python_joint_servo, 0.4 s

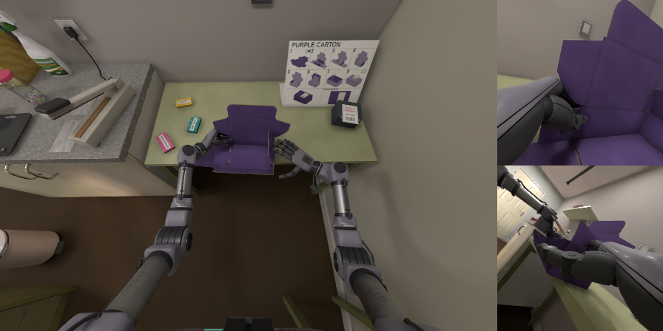R joints 15 16 79 96 -63 -82, 560 -158 803, 36 63 -69, 35 59 73, 93, tips 99 40 85, 30 143 97, 5 153 102, -20 145 98, -44 122 85. L joints 25 1 71 69 -46 -15, 660 88 838, 19 -84 -51, -94 -1 -33, 0, tips 16 -44 123, 21 -57 125, 5 -53 125, -11 -49 121, -29 -52 109. Torso joints 421. Base. Head 0 66. Camera 219 0 1511, 41 0 -91, 0 -100 0
right.servo_j([0.254, 0.274, 1.379, 1.679, -1.108, -1.434])
right.gripper.move(0.093)
right.move_thumb(0.099, 0.040, 0.085)
right.move_index(0.030, 0.143, 0.097)
right.move_middle(0.005, 0.153, 0.102)
right.move_ring(-0.020, 0.145, 0.098)
right.move_little(-0.044, 0.122, 0.085)
left.servo_j([0.435, 0.023, 1.243, 1.197, -0.809, -0.268])
left.gripper.move(0.000)
left.move_thumb(0.016, -0.044, 0.123)
left.move_index(0.021, -0.057, 0.125)
left.move_middle(0.005, -0.053, 0.125)
left.move_ring(-0.011, -0.049, 0.121)
left.move_little(-0.029, -0.052, 0.109)
torso.move(0.421)
base.move(0.000, 0.000, 0.000)
head.move(-0.001, 1.151)

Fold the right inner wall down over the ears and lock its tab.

right.servo_j([0.201, 0.177, 1.517, 1.456, -1.044, -1.299])
right.gripper.move(0.092)
right.move_index(0.030, 0.143, 0.098)
right.move_middle(0.005, 0.153, 0.101)
right.move_little(-0.045, 0.122, 0.085)
left.servo_j([0.433, 0.018, 1.247, 1.188, -0.808, -0.266])
left.move_thumb(0.020, -0.076, 0.105)
left.move_index(0.019, -0.035, 0.114)
left.move_middle(0.005, -0.039, 0.117)
left.move_ring(-0.011, -0.045, 0.119)
